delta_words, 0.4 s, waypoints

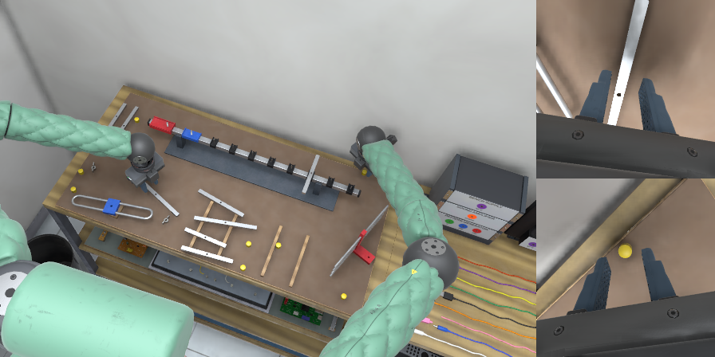R 420 1400 882, 15 98 14, 64 1 -77, 36. L -282 1405 796, 0 100 0, 68 -1 73, 32. Camera 1455, 6 86 51, 100 -7 0

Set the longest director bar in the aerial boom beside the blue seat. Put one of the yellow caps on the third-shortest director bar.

R right 0 tipaway 0 open 1 L left 4 down 4 tipaway 0
